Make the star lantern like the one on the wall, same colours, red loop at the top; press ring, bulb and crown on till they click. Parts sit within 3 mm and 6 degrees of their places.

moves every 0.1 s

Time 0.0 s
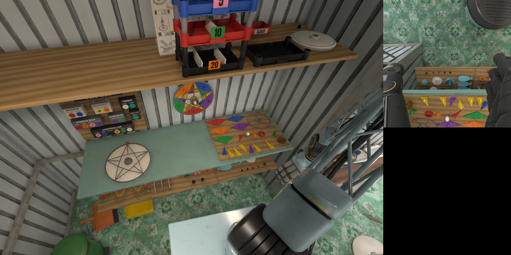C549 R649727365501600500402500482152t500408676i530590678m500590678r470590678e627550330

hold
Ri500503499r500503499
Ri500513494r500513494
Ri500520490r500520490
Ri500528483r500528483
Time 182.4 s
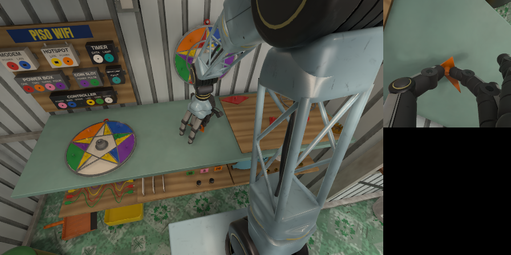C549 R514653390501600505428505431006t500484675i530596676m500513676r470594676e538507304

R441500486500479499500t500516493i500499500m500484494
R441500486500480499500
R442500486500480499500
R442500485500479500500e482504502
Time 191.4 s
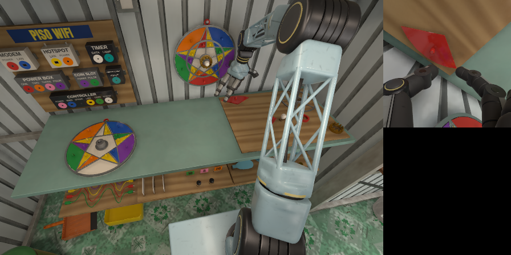C549 R567655463493600506432499427031t500472676i530624657m500526678r470625657e570537354

R521523512
R507522504
R500513500
hold
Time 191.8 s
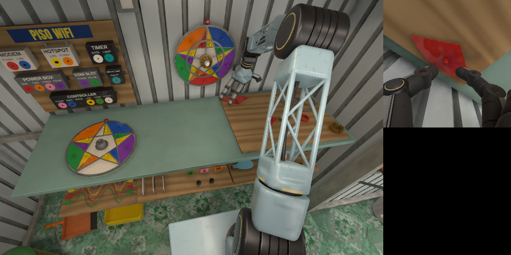C549 R573664466493600506432499427031t500472676i530624657m500526678r470625657e573542359

hold
hold
R501505501t500502500m500498500
R503511502t500505500m500495500
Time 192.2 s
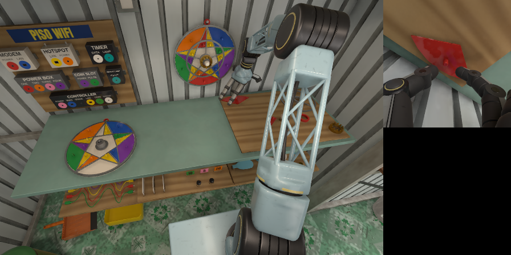C549 R573664466493600506432500427030t500472676i530624657m500525678r470625657e572543359

R502514501
R501513500t500505500m500495500
R500510500t500505500m500495500
R500507500t500505500m500495500
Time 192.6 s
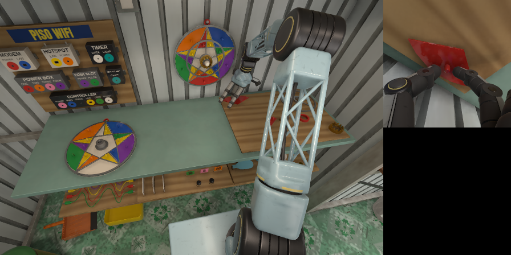C549 R574670466493600506432500427018t500478676i530624657m500520678r470625657e573545361

Rt500505500m500495500
Rt500505500m500495500
Rt500505500m500495500
R500500500t500505500m500499500
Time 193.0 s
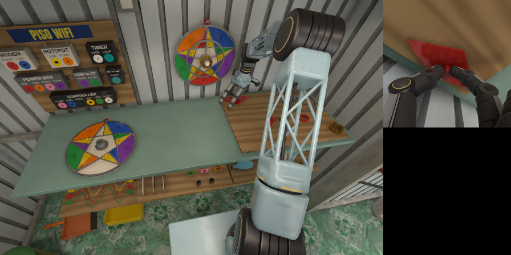C549 R574670466493600506432500427008t500483676i530624657m500515679r470625657e573545361

Rt500503499m500495498r500499501
Rt500508496i500495504m500486493r500494505
Rt500513494i500493506m500477489r500493506
Rt500514494i500492506m500476489r500493506
Rt500513494i500506495m500477490r500506495
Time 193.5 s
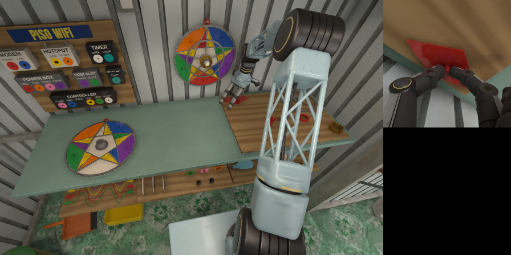C549 R574670466493600506432500427005t500484675i530617663m500513677r470618662e573545361

Ri500508493r500507494
Rr500505495
Rr500503497
hold
